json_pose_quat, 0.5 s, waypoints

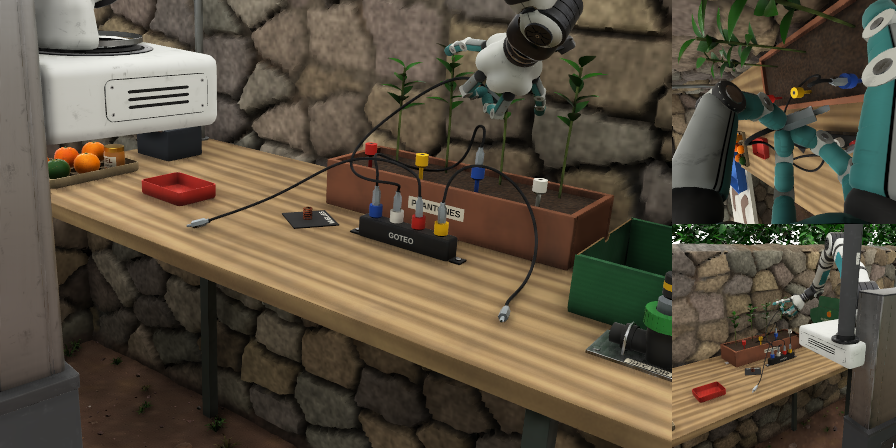R 740 -59 275, 45 70 -56, -75 -5 -66, 7, tips 0 -11 132, 93 -30 144, 6 12 132, -5 8 132, -89 -29 145. Base. Camera -331 -832 476, 65 69 -33, 73 -68 4
{"arm": {"position": [0.740, -0.059, 0.275], "rotation": [0.468, -0.725, 0.505, 0.018], "gripper": 0.007, "thumb": [0.000, -0.011, 0.132], "index": [0.093, -0.030, 0.144], "middle": [0.006, 0.012, 0.132], "ring": [-0.005, 0.008, 0.132], "little": [-0.089, -0.029, 0.145]}, "base": [0.000, 0.000, 0.000]}

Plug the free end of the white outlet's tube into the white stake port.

{"arm": {"position": [0.788, -0.124, 0.187], "rotation": [0.516, -0.592, 0.610, 0.105], "gripper": 0.000, "thumb": [0.000, 0.003, 0.120], "index": [0.090, -0.029, 0.145], "middle": [-0.001, -0.001, 0.120], "ring": [0.002, -0.003, 0.121]}}
